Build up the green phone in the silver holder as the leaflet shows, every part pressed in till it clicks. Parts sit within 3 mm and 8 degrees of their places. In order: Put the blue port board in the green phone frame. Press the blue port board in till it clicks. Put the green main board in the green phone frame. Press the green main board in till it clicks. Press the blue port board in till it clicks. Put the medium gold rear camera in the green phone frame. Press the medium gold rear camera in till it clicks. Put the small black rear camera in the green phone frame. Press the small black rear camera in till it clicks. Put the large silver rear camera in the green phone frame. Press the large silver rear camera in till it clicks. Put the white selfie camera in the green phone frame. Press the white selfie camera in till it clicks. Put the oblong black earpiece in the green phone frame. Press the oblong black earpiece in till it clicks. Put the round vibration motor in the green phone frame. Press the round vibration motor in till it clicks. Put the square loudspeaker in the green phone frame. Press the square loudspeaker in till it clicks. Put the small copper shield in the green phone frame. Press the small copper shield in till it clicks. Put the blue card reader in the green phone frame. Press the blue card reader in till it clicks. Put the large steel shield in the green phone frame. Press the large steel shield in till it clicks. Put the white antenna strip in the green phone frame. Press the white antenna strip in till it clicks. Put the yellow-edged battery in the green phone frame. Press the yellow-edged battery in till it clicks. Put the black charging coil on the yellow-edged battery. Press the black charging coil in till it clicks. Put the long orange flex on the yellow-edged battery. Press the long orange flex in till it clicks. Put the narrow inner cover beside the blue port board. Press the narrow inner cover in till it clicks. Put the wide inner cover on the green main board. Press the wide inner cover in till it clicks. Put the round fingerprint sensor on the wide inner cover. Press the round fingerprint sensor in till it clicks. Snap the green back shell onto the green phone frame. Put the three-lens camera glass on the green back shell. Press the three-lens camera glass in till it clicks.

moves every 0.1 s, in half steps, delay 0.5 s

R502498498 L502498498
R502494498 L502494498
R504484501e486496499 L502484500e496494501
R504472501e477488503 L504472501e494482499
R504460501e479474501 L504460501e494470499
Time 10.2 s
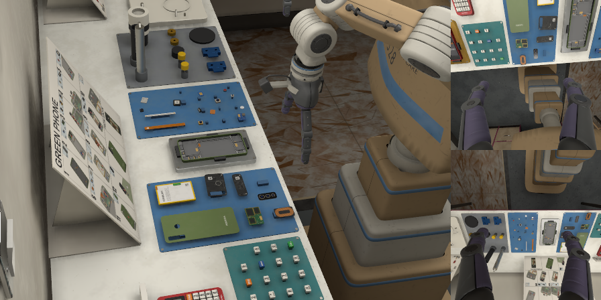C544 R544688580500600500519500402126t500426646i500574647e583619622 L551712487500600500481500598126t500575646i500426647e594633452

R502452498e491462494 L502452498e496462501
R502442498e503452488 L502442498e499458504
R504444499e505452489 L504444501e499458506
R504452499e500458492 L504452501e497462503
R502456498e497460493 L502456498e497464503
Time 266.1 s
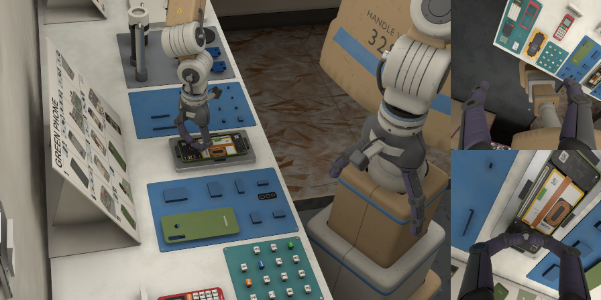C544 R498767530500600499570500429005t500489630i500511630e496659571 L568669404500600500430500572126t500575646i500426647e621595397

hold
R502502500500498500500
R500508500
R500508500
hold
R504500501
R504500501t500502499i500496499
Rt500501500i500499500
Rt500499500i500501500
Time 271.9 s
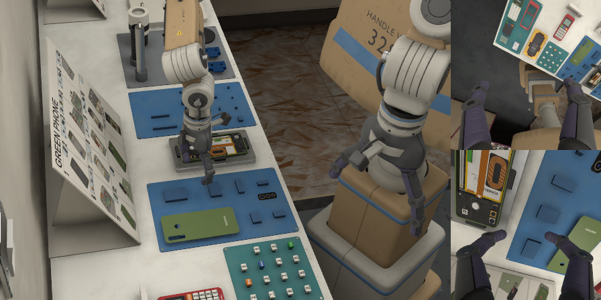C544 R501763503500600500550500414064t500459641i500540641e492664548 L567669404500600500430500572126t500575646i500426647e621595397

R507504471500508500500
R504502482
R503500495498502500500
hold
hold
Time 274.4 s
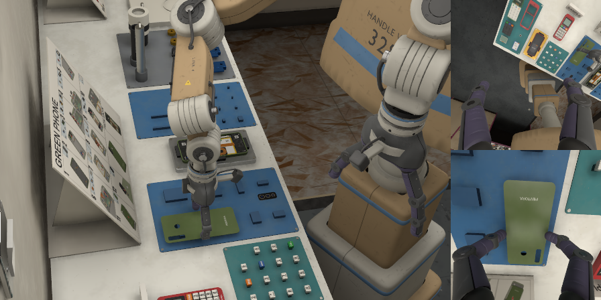C544 R504769473500600501524501403065t500459641i500540641e500671519 L568669404500600500430500572126t500575646i500426647e621595397

Rt500505498i500492498
Rt500505498i500492498
Rt500506498i500492498
Ri500491498
Rt500504498i500495498
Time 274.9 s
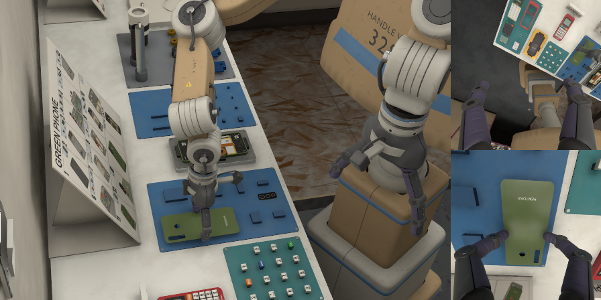C544 R504769472499600500524500403056t500463640i500536640e500672518 L568669404500600500430500572126t500575646i500426647e621595397

hold
hold
R504492501t500501498i500499498
R504490501
Rt500501497i500499497
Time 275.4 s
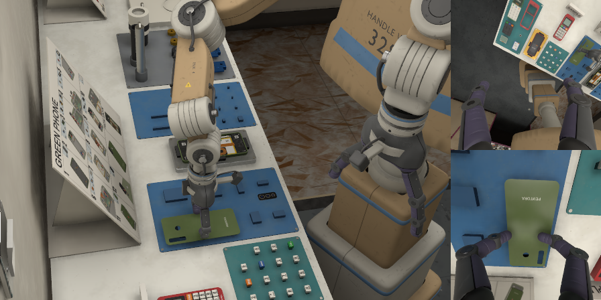C544 R504770473500600500524500403041t500469638i500526637e500672519 L568669404500600500430500572126t500575646i500426647e621595397

Rt500496496i500509497
Rt500498494i500504496
Rt500494500i500514507
R502494500t500491511i500514513
R502490500t500487515i500514513
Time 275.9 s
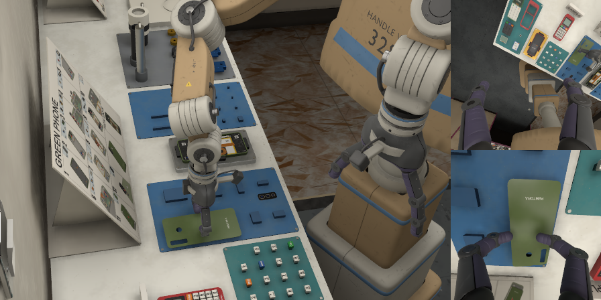C544 R505769473499600500524500403037t500471635i500524635e500672519 L568669404500600500430500572126t500575646i500426647e621595397

R502486502
R502482502
R502476502
R502478500i500500501
R502484500
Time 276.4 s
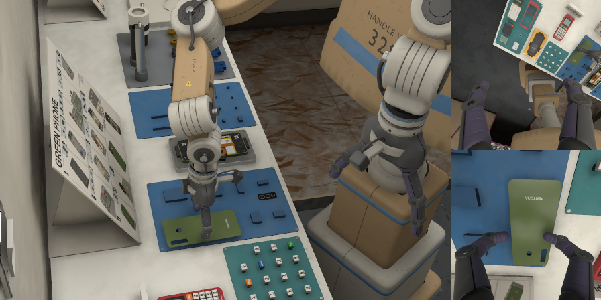C544 R505768473499600500524500403061t500462638i500540642e500672519 L568669404500600500430500572126t500575646i500426647e621595397

R504490501
hold
hold
hold
hold
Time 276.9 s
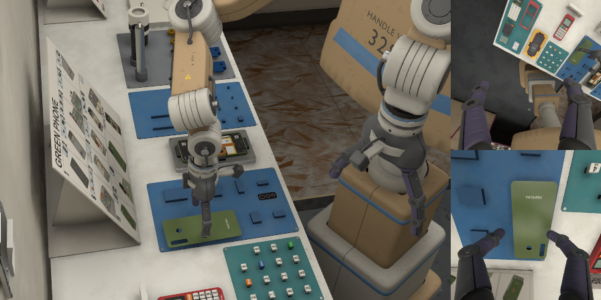C544 R504764473499600500524500403073t500455646i500545646e499670519 L568669404500600500430500572126t500575646i500426647e621595397

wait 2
R506506491500498500500t500504495i500496495
R510516482500494500500t500504500i500495500
R509518486t500503497i500497496
R505516495t500503499i500496499
R502512500498500500500t500501497i500500497
R502510502t500502499i500497499
R502504502t500499500i500502500
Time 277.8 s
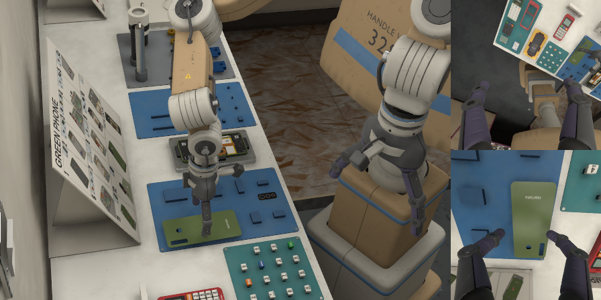C544 R505764472500600500524500403071t500456645i500543646e499670519 L568669404500600500430500572126t500575646i500426647e621595397

R502502500t500499499i500502499
hold
R502504502t500499499
Ri500503500
hold
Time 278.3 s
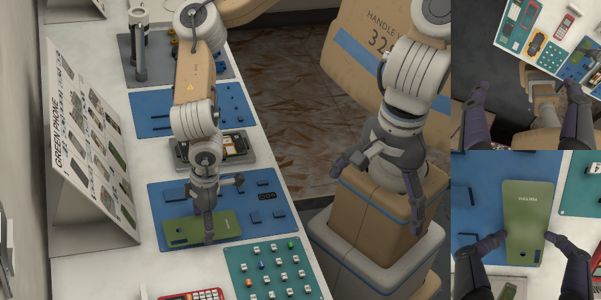C544 R506769470500600500527500404062t500460642i500539642e501672516 L568669404500600500430500572126t500575646i500426647e621595397

Rt500502498i500500498
Rt500503500i500496499
Rt500507500i500490499
Rt500510499i500486498
R503500503
hold
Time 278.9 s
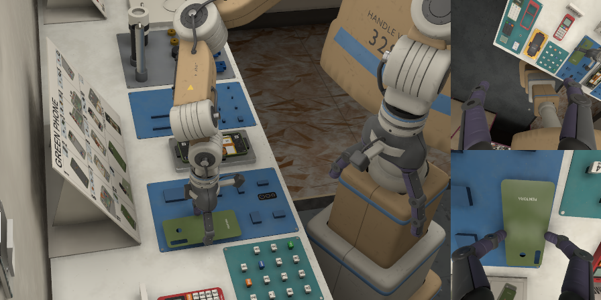C544 R506769470500600499527499404063t500459640i500539641e501672516 L568669404500600500430500572126t500575646i500426647e621595397

hold
Ri500488497
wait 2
R503498503
R502494502
R502488502
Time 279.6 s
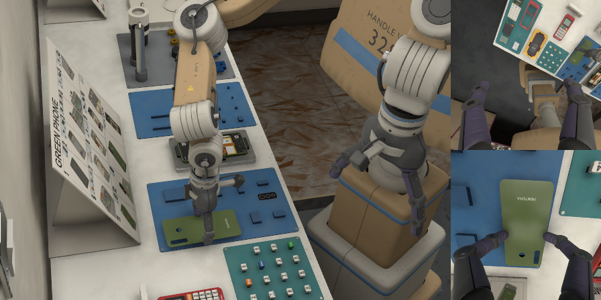C544 R506769470500600500527500404058t500463640i500537640e501672516 L568669404500600500430500572126t500575646i500426647e621595397

R502482500
R502476500
R503472505
R504474528
R506478555
R507482586
R509484608
R509488623
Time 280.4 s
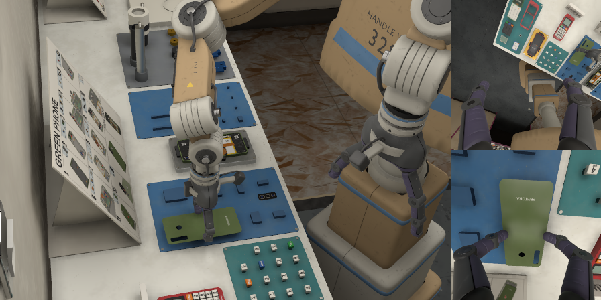C544 R506767470500600500527500404058t500462640i500536640e501671517 L568669404500600500430500572126t500575646i500426647e621595397

R510492627
R510496627e496476612
R510500627
R510504613500502500500
R509508596
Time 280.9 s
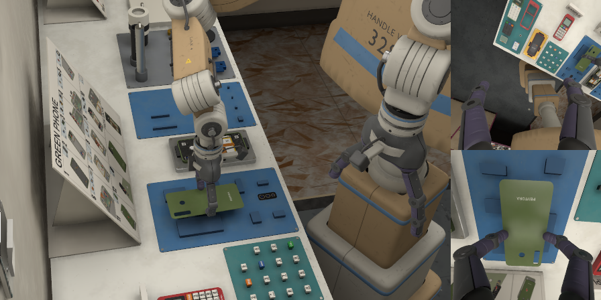C544 R507762486500600499526499404058t500462640i500536640e495669533 L568669404500600500430500572126t500575646i500426647e621595397

R508508574
R506506555
R505504534
R504502519
R502500509
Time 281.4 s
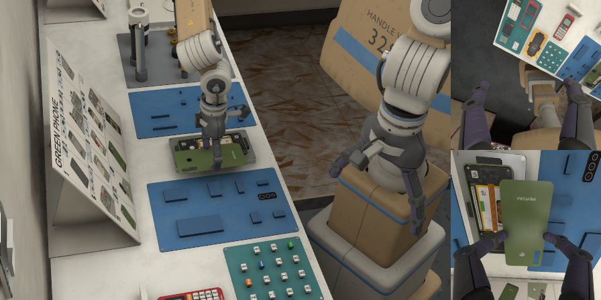C544 R509762519499600499526499403058t500462640i500536640e495663563 L568669405500600500430500572126t500575646i500426647e621595397

hold
hold
hold
hold
hold
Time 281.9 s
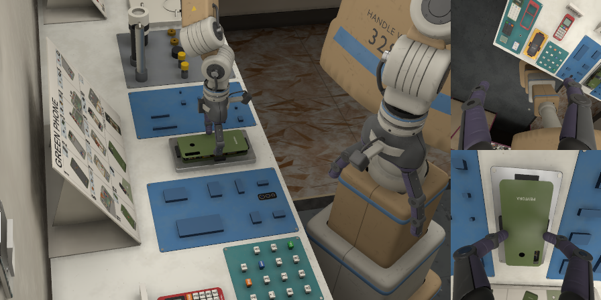C544 R510764532500600499526499403058t500462640i500536640e498660574 L568669404500600500430500572126t500575646i500426647e621595397

hold
hold
hold
R504498499
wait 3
R502502498
R502506498500500498500
R502506500
hold
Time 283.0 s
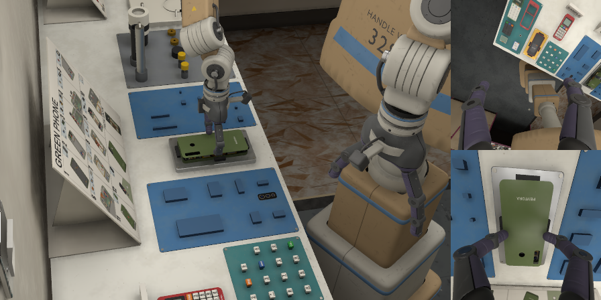C544 R510764532500600499526499403058t500462640i500536640e498660574 L568669404500600500430500572126t500575646i500426647e621595397

R502502500
R502502500
R504506501
R504510501
R504514501
R504520501
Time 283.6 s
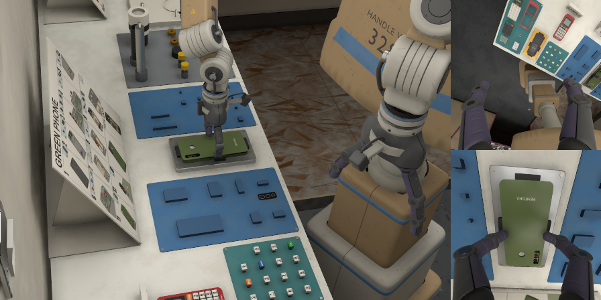C544 R510766532501600500526499403058t500462640i500536640e498661574 L567669404500600500430500572126t500575646i500426647e621595397

R504524501
R503526503
R503526503
Rt500509498i500487497
hold
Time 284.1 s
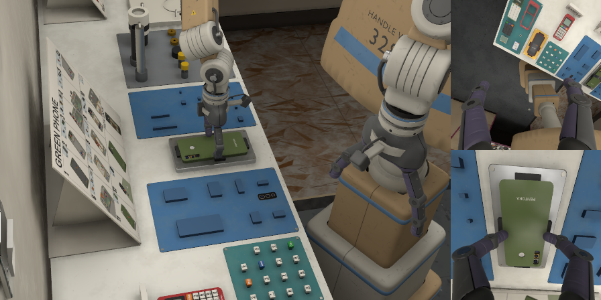C544 R510766532500600500526500403058t500462639i500537639e498662573 L568669404500600500430500572126t500575646i500426647e621595397

hold
R504526501
R504526501t500511499i500486497
R504526501
hold
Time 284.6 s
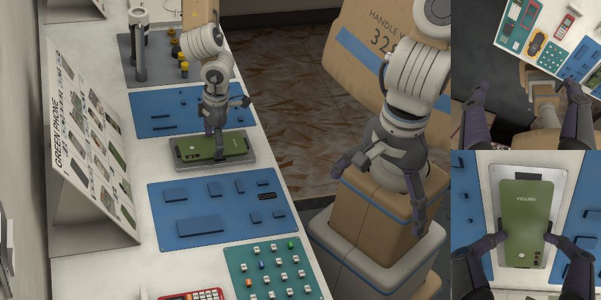C544 R510767532500600501526501403059t500461637i500537637e498662573 L568669404500600500430500572126t500575646i500426647e621595397

Rt500512499i500486498
hold
hold
R504524501t500512499i500485498
R504526501
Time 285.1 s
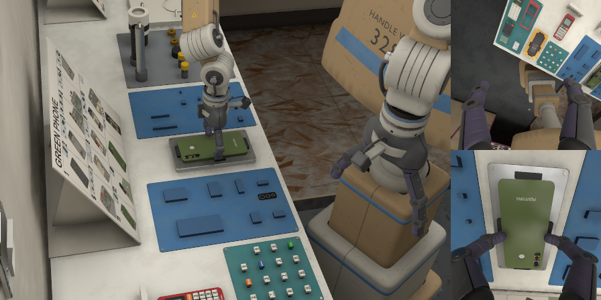C544 R510768532500600501526501403060t500460634i500537634e498663572 L568669404500600500430500572126t500575646i500426647e621595397

hold
hold
hold
R504526501t500513499i500485497
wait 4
R504512501t500512502i500485500
R504502501t500506509i500493508
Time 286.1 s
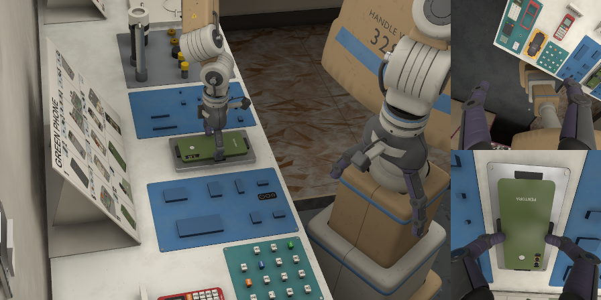C544 R510768532500600501526501403062t500460632i500538632e498663572 L568669404500600500430500572126t500575646i500426647e621595397

R504494499t500499513i500503513
R504492499t500494512i500507513
R504496499t500492509i500509510
R504498501i500512507
R504500501i500514505
R502500502t500494501i500504501
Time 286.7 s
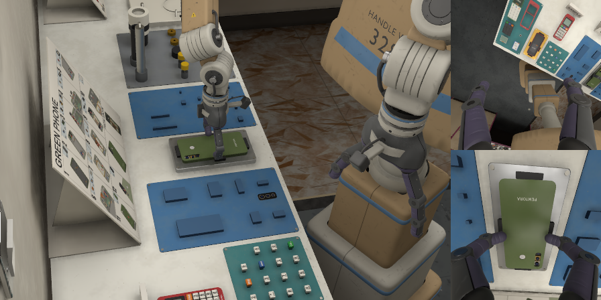C544 R510767532500600501526501403061t500461636i500538636e498662573 L568669404500600500430500572126t500575646i500426647e621595397

R502494502i500498498
R504488501500498500500i500502498
R515486489500486500500t500506494i500493494
R527486473500468502500t500511489i500490490
R540488460500450502500t500512485i500488488
